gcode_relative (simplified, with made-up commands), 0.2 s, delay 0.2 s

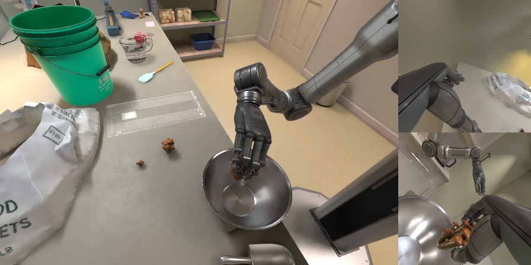R 555 -128 217, 40 38 -84, 7 90 44, 63, tips 18 10 148, 25 91 149, 5 90 150, -14 85 145, -32 105 130. L 654 218 343, 37 -74 -56, -90 -43 -2, 114, tips 18 13 147, 25 -124 148, 5 -124 149, -15 -125 145, -33 -123 122. Camera 756 107 652, -20 -64 -74, -96 26 4

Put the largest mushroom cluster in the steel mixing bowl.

T1 G91 G1 X0.0 Y0.0 Z0.0 A0.0 B0.0 C0.0 S48.0
